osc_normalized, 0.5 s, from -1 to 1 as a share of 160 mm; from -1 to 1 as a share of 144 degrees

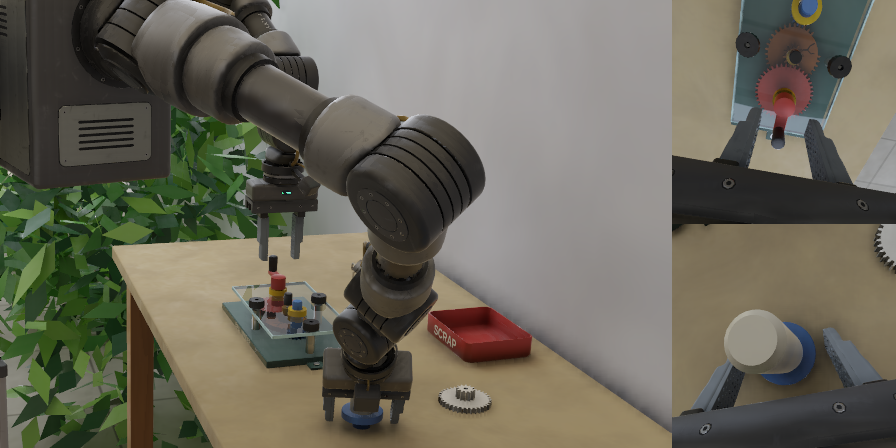R 343 -324 20, 32 48 -82, 83 -56 0, 76. L 447 65 122, 0 0 -100, -97 25 1, 44. Base. Camera -437 -1348 627, 56 79 -26, 82 -56 5

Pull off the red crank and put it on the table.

[-0.094, -0.141, 0.235, 0.000, 0.000, 0.000, -0.38, -0.001, -0.008, -0.193, -0.001, -0.001, 0.000, 0.20, 0.000, 0.000, 0.000]
